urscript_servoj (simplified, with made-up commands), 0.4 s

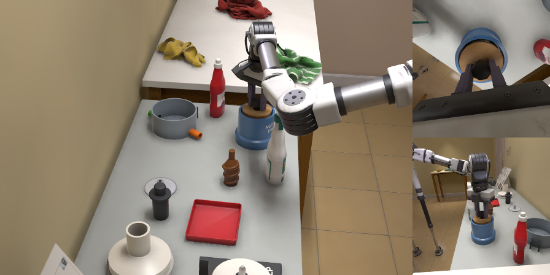R joints -16 68 81 91 112 98 -136, 715 -272 124, 0 0 -100, 90 -44 0, 31. Torso joints 594. Base. Camera 514 1242 989, 19 -82 -54, -97 -24 1
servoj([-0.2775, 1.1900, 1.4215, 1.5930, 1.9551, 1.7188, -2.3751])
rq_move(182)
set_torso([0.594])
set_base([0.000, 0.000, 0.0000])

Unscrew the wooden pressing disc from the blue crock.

servoj([-0.2680, 1.1474, 1.3762, 1.5935, 1.9994, 1.7598, -2.8651])
rq_move(255)
